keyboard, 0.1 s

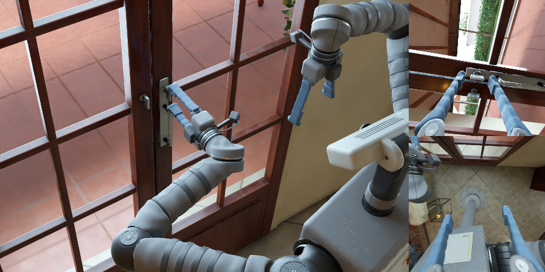R 311 1062 1084, 0 100 0, 70 0 72, 124. L -35 1167 1201, -56 0 83, 0 100 0, 60. Camera 2353, 3 74 68, 100 -4 0

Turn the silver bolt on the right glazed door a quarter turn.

L> a3 w3
